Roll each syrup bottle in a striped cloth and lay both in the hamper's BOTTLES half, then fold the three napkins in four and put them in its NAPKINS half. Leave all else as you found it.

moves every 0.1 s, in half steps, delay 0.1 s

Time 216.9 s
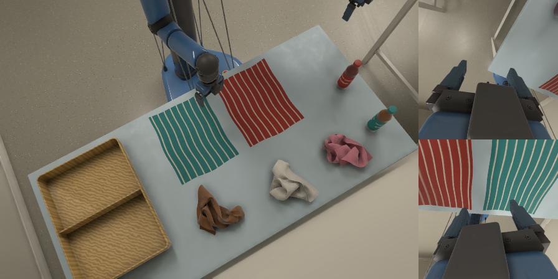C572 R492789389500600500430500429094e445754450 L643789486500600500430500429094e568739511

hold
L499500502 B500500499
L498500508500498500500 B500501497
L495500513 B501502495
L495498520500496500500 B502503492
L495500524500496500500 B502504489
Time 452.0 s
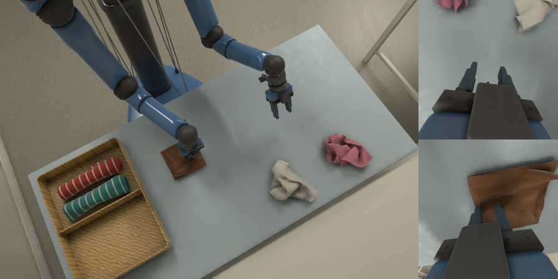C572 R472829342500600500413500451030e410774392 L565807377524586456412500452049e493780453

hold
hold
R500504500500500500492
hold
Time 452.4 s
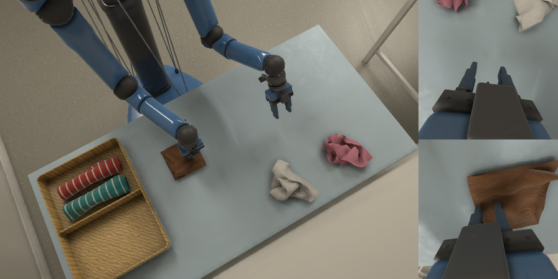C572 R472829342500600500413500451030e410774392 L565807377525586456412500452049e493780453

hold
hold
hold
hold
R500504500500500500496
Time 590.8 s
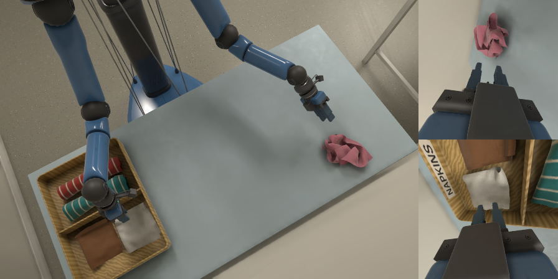C572 R413800272515595472454531583020e388765364 L610805370562557447456582537030e508773447

R504490493
R501496498
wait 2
L500498500
R500498500e499506497 Le500506500
Re500512496 Le500514500
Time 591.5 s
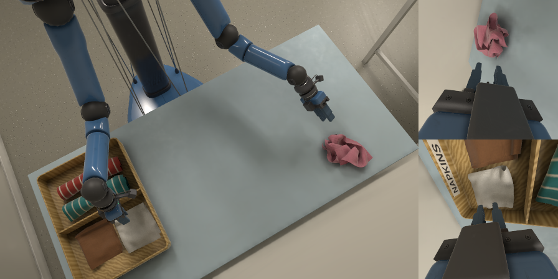C572 R414798271516594470454534582020e388765364 L610805370562557447456582537030e508773447

Re500516496 L500498500e500522500
Re501520494 Le500526500
Re502524492 Le503530499
Re501526489 Le503534499
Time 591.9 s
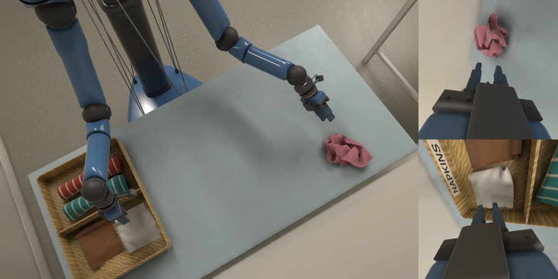C572 R414798271516594470454534582020e388769362 L610805370562557447456582537030e508779447

Re501528489 Le504536497
Re502528487 Le504536497
Re502528487 Le506536496
Re502528487 Le506536496
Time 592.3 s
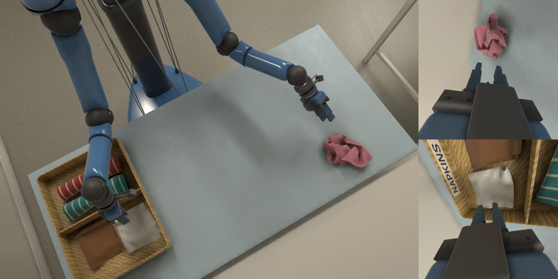C572 R414798271516594470454534582020e389774360 L610805370562557447456582537030e509785446

Re502526487 Le506534496
Re501522489 Le506530496
R500500500e500518491 Le504524497
Re501516494 L499500502e504520497
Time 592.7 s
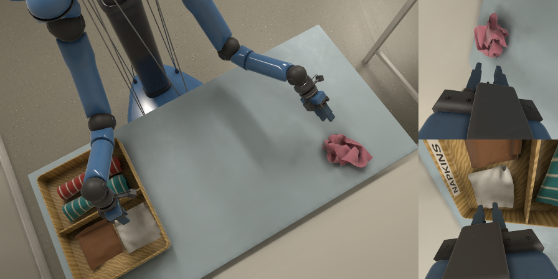C572 R414798271516594470454534582020e389780358 L610805370562557447457582537030e510792445

Le503514499
L500502500
L500500500
hold
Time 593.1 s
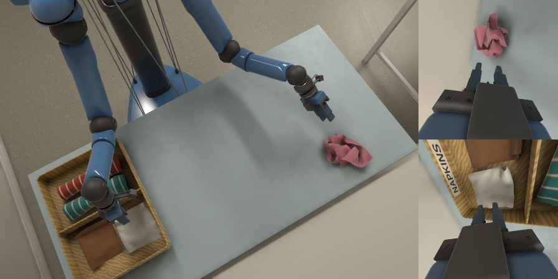C572 R414798271516594470454534582020e390782356 L610805370562557447456582537030e511795445

hold
hold
R503496504494492499500 L501502498497498505500
R507492508488484501503 L499504497494494508500
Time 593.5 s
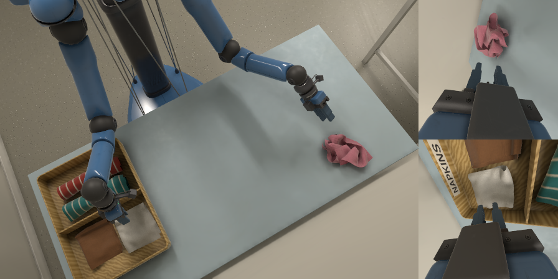C572 R414798271516594470453534581020e390782356 L610805370562558447456582537030e511795445

R512486511484480501500 L499502497493492510500
R516482513482478500505 L500504496491490513500
R519480516479474501500 L500504496490488515500
R521480520479472501500 L498506495490488515500
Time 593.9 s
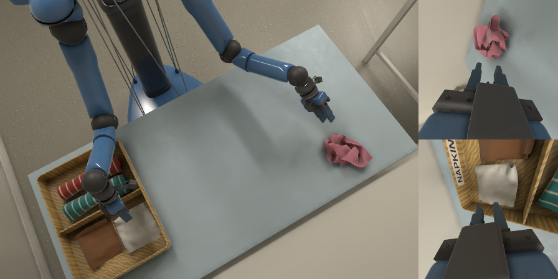C572 R417794274522590461441544568025e389786360 L610806369561560448446579529030e512794444

R523480521479470501500 L501506494490488515500
R523482521479470503503 L501506494489488517500
R523486521479472501500 L501504494489488517500
R521488520479474501500 L500506496490488515500
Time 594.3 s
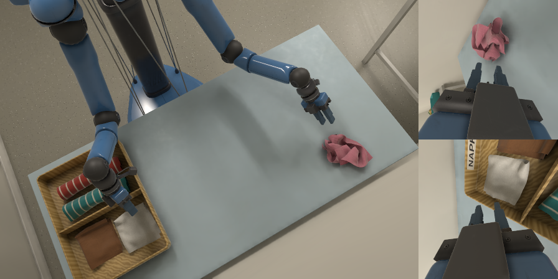C572 R423790279532582452427553542028e389792367 L610808367558563448434573515030e514792442

R522492522479474501500 L498504495490488515500
R523496525479474501500 L498504495488490514500
R525498526480474499500 L501504494489490512500
R525498526482474500500 L502504496491490513500
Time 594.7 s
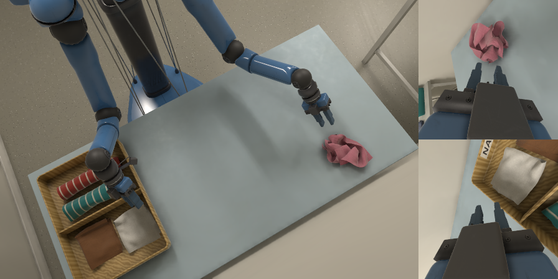C572 R428789284541574447420558518028e388797374 L610809366555565448425566504030e515791442

R525498526481474502500 L500504496491490513500
R527498527481474502500 L500506496491490513500
R526498529481474502500 L500504496490490515500
R526498529482476500500 L500502496490490515500
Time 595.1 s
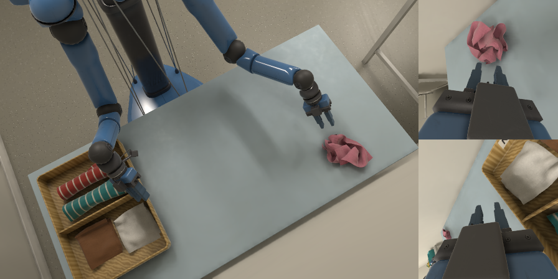C572 R433788289550568446418558497028e387800379 L610810365552567447419559495030e516790441

R528498530480476499500 L500504496491488513500
R527498531479474501500 L498506495491488513500
R527500531481474502500 L499504493490490515500
R529500530482474500500 L501504494490490515500
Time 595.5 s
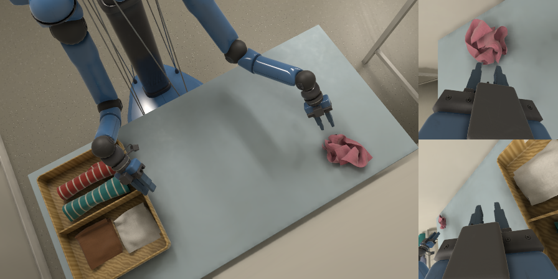C572 R439788296560560447421555473028e386803386 L610811364550569447414549483030e517789440

R529500530482474500500 L500506496491490513500
R529498532481474502500 L500504496491490513503
R527498531479474501500 L500502496491490513500
R527500531480476499500 L500504496491490513500
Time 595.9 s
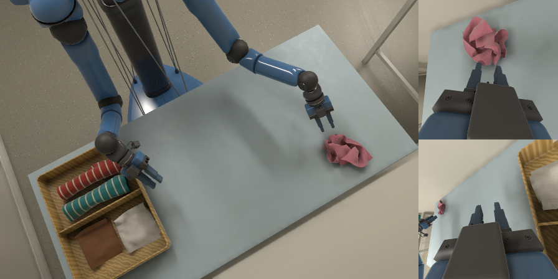C572 R445788303569553452428548450028e385805391 L611812363546570445411538473030e519788439

R528500530482476500500 L500506496490490515500
R528502530481474502500 L500504496490488515500
R529504530479472501500 L501504494490488515500
R531506531479472501500 L499504493490490515500
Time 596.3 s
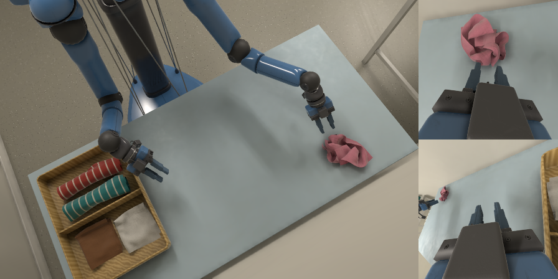C572 R451788309578547459440539431028e384807395 L611813362543571444411525463033e520786439

R531510531479472501500 L498504495490488515500
R532514534479472501500 L500506496490488515500
R534514535479472501500 L501506494490488515500
R534516535477470502500 L501506494489488517500
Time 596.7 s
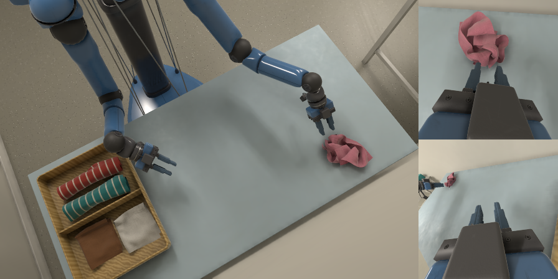C572 R460791318586541471459524412028e384808399 L611815360539571442412510453033e522785438

R530518533477472502500 L501504494489488517500
R529516532479472501500 L500504496490488515500
R526516529482474500500 L498504495489490512500
R523512525484476501500 L500504496492490512500
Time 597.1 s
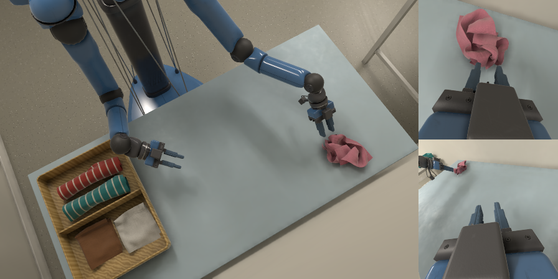C572 R466795324591538482476511403028e384808401 L611816359537571440416497446033e523784438

R519510521486480502500 L501504498492492512500
R513508513487484500500 L499502497493494510500
R507506508493490501500
hold
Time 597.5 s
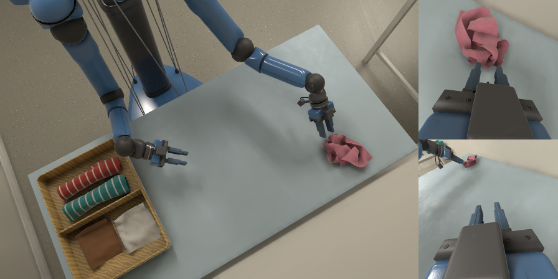C572 R469797328592537490490500401028e385808400 L611816358535571438420488441033e524783438

R499498502500500500500 L500498500500500500500
hold
L500500500500500500495
L498508495503506495500
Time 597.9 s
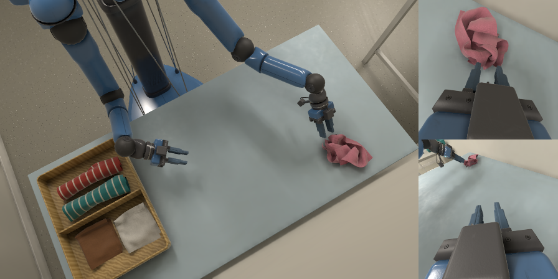C572 R469797328592537491490500400028e385808400 L611816358534571438420488441033e524783438

L499516488506514487489
L501522485507516486500
L504526484507514486500
L506526483504510491500
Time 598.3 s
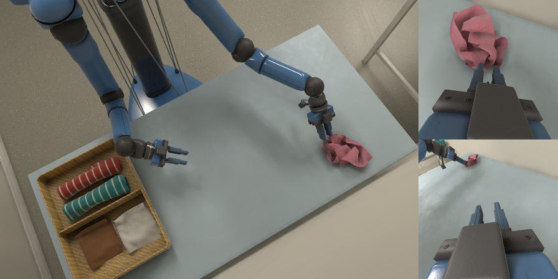C572 R469797328592537491490500400028e385808400 L611820355535570438414497449022e524782437

L510524480
L510520480
L508518484
L504510491
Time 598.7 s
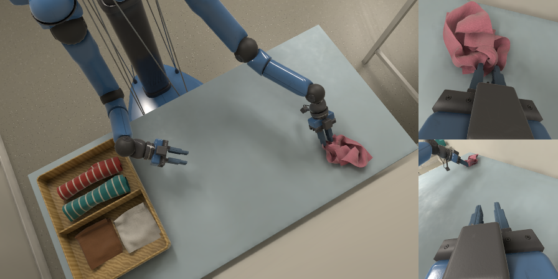C572 R469797328592537491490500400028e385808400 L613826351534570438413500452022e527777434

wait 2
L500500500500500500490
L500500500500500500490
L500500500500500500490
hold
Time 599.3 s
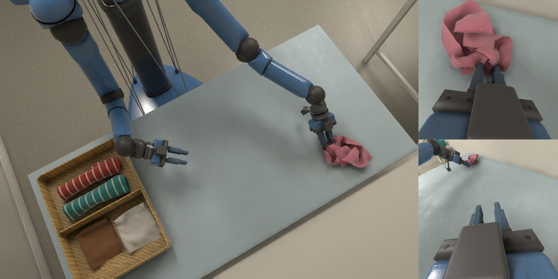C572 R469797328592537491490500400028e385808400 L613827350534570438413500451015e528775433

L500500500502500501504
hold
hold
hold
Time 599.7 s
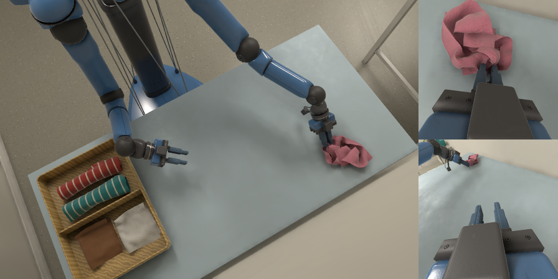C572 R469797328592537491490500400028e385808400 L613827350534571438413500452017e529775432

L499498502498500499492
hold
hold
L501498498
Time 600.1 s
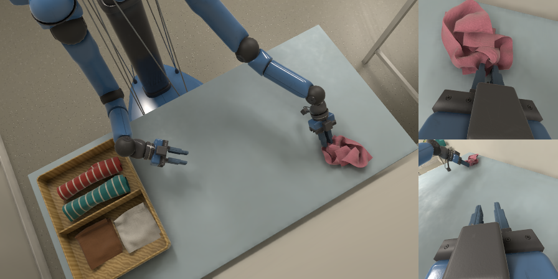C572 R469797328592537491490500400028e385808400 L613827351534570438413500451009e528775433

L501498498500500500503
hold
hold
L499500502500500500497
